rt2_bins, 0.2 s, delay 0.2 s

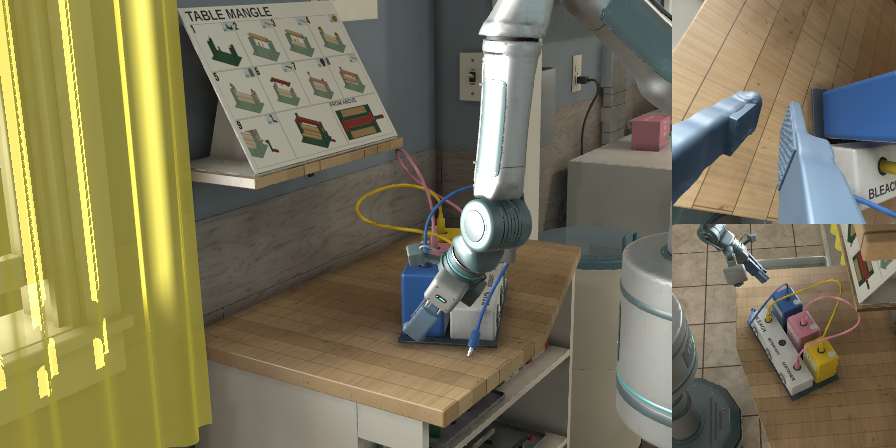R 423 228 82, 61 -21 -76, 8 -94 32, 21. Base. Camera -259 1395 596, 57 -78 -25, -82 -58 -4

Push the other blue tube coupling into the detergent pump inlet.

0 122 123 124 134 111 66 197 128 128 128
